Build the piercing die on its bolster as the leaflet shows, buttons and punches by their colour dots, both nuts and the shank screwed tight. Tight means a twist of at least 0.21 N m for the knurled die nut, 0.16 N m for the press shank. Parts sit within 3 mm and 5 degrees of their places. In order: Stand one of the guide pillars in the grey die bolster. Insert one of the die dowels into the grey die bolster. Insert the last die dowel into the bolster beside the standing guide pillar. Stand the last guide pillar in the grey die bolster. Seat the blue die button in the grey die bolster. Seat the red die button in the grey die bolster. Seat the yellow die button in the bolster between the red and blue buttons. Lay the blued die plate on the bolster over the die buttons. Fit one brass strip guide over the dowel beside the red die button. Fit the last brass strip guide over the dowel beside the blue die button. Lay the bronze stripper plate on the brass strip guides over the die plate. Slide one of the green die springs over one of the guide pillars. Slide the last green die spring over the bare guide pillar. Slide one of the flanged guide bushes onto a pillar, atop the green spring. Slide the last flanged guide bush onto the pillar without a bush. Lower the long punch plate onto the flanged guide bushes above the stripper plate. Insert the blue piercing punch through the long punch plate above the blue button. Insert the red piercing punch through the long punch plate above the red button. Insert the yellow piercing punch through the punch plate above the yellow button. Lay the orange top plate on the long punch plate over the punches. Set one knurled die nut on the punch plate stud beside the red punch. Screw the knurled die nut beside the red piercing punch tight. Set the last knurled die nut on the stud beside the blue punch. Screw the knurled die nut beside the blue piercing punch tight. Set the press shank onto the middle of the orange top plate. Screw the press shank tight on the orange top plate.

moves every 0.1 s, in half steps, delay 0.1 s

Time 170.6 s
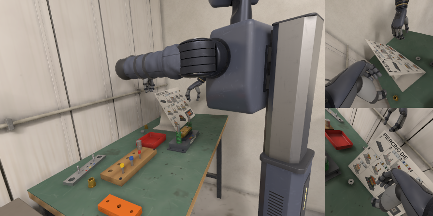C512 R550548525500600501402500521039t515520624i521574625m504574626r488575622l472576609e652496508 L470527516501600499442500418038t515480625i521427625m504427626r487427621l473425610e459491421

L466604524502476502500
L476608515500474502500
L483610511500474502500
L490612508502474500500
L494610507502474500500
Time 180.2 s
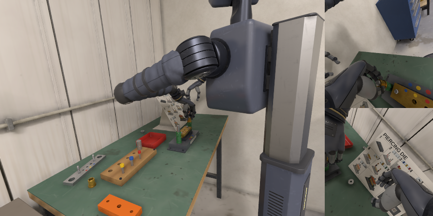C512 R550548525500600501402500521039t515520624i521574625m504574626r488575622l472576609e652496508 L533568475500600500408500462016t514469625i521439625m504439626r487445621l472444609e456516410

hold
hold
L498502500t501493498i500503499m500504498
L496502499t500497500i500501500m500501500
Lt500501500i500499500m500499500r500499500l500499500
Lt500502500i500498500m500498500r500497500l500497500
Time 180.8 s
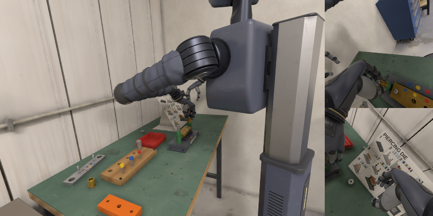C512 R550548525500600501402500521039t515520624i521574625m504574626r488575622l472576609e652496508 L533568475500600500408500462017t515470625i521439625m504438626r487445621l472444609e456516410

L498502500t500503500i500497500m500497500r500496500l500496500
L498500500t500504500i500496500m500496500r500495500l500495500
Lt500507499i500492500m500491499r500487500l500489500
Lt500505499m500493499r500489500l501490500
Li500496500r500491500l500491500
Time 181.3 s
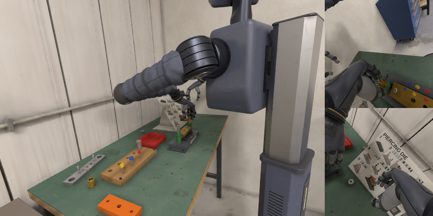C512 R550548525500600501402500521039t515520624i521574625m504574626r488575622l472576609e652496508 L532568475500600500408500462030t515476625i521432625m504431625r487435621l472434610e456516410

Lm500499500l500495500
hold
R500492500e500492500 L500492500m500501500e500488500
R500478500e500478500 L500476498t500499500e500474500
R500462498e500462500 L500462498e500462500
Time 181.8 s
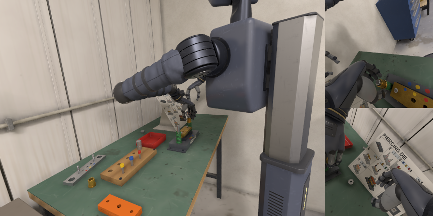C512 R550547525500600500402500521039t515520624i521574625m504574626r488575622l472576609e652496508 L532567475500600500408500462034t515478624i521429625m504429625r487429621l473427610e456515410

R500450498e500456500 L500452500e500454500
R500442498e500452500 L500444500e498448502
R500452500e500456500 L500450500e500454502
R500458500e500460500 L500458500e500460500
R498460500e500460500 L500460500e500460500
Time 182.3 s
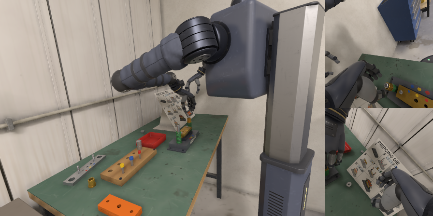C512 R550534525500600500402500521039t515520624i521574625m504574626r488575622l472576609e652484508 L532553475500600500408500462033t515477624i521429625m504429625r487429621l473427610e456503410

R498460500e500458500 L500458500e500460500
R500460500e500460500 L500460498e500460500
R500466500e500462500 L500468498e500464498
R500478500e500468500 L500480500e502472498
L500492500
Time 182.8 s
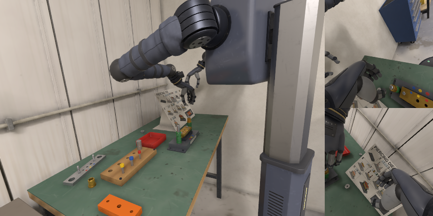C512 R550523525500600501402500521039t515520624i521574625m504574626r488575622l472576609e652473508 L532543475500600500408500462033t515477624i521429625m504429625r487429621l473427610e456492410

hold
hold
hold
hold
hold
L504496499501500496500
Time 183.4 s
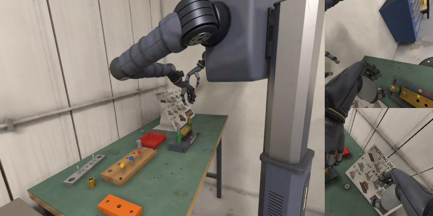C512 R550523525500600501402500521039t515520624i521574625m504574626r488575622l472576609e652471508 L532543475500600500408500462033t515477624i521429625m504429625r487429621l473427610e456491410

L511490498502500488500
L517482497504500480500e495508487
L523474499508500473500e492508482
L526462501511498466500e489514473
L526450503515494458500e489518467
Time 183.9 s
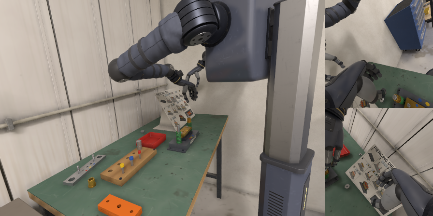C512 R550523525500600500402500521039t515520624i521574625m504574626r488575622l472576609e652471508 L538538475517598505409517462033t515477624i521429625m504429625r487429621l473427610e455492407

L521438508518490453500e486522458
L511426515521484449500e487526452
L494420521523476448500e487524446
L473416529523466448500e486524440
L450416534523456450500e489524436
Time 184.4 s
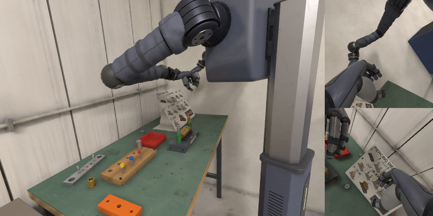C512 R550523525500600500402500521039t515520624i521574625m504574626r488575622l472576609e652471508 L541518480555579529433562458033t515477624i521429625m504429625r487429621l473427610e452498396

L425424537520448453500e490522432
L399440536514440460500e492520429
L375460531507432469500
L361484520497428475500e496514423
L354512504487430483500e499510426
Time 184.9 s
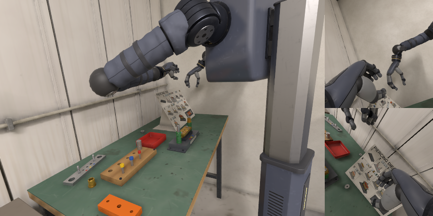C512 R550523525500600500402500521039t515520624i521574625m504574626r488575622l472576609e652471508 L515501490551552569487584446033t515477624i521429625m504429625r487429621l473427610e449502377

L353538488475432491500e499504426
L362558467464436497500e500498431
L376574448455444499500e502494433
L396584431451454502500e503490437
L415586417446462505500e502486441
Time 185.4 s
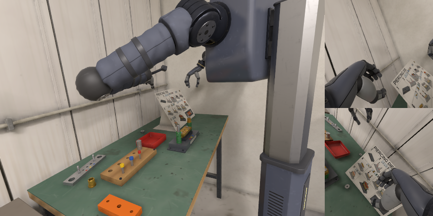C512 R550523525500600500402500521039t515520624i521574625m504574626r488575622l472576609e652472508 L477515482512571569529564429033t515477624i521429625m504429625r487429621l473427610e449503358

L436584405442470504500e503482447
L455576401442480504500e502480453
L469564402446488503500e502482460
L480554408451492502500e503484466
L491542416457496499500e504484472
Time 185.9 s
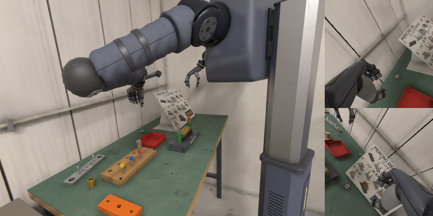C512 R550523525500600500402500521039t515520624i521574625m504574626r488575622l472576609e652472508 L463537455499596527544525414033t515477624i521429625m504429625r487429621l473427610e450498344

L496532430464500499500e503486478
L499522445471502500500e501490486
L501512464482502500500e500492492
L502506482490500500500e498496498
L499502494496500499500
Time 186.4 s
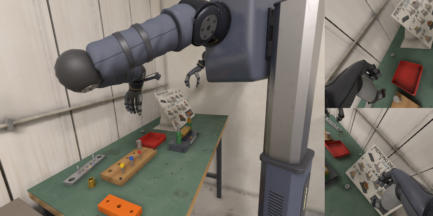C512 R550523525500600501402500521039t515520624i521574625m504574626r488575622l472576609e652472508 L462543439500600502545502410033t515477624i521429625m504429625r487429621l473427610e450494338

hold
L500500500
hold
L497500495t500502500i500498500m500498500r500498500l500497500
L488502479500502500500
L477510463500504500500
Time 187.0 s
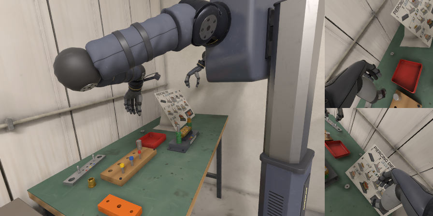C512 R550523525500600501402500521039t515520624i521574625m504574626r488575622l472576609e652471508 L462544437500600500544500410034t515478624i521428625m504428625r487428621l472426610e450494338

L466524446500506500500
L459536432500508500500
L454544425500508500500
L452548425500508500500
L452550425500508500500
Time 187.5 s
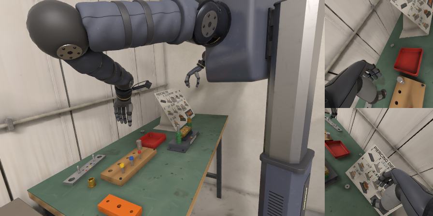C512 R550523525500600501402500521039t515520624i521574625m504574626r488575622l472576609e652471508 L452552420500600500538500408036t515479624i521427625m504427625r487427621l472424610e453477324

L452550425500508498500
L453550423500508498500
L454550425500508500500
L459546432500508500500
L464540439500508500500
